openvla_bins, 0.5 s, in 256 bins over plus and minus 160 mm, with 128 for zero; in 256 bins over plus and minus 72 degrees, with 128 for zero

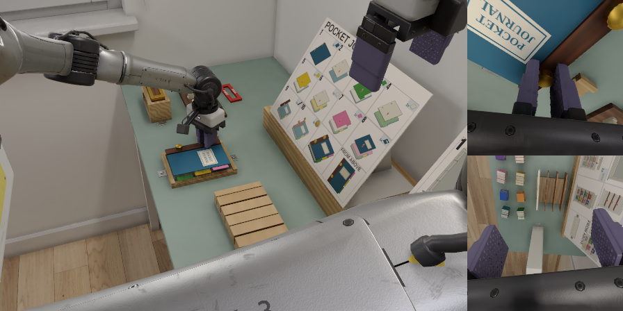R 186 -108 495, -6 70 71, 82 -37 43, 94. L -73 -45 1206, 1 78 62, -74 -42 53, 17. Base. Camera 768, 0 -78 -62

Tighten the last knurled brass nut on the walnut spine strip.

128 128 128 128 128 128 255 128 128 128 128 129 128 81 128 128 128
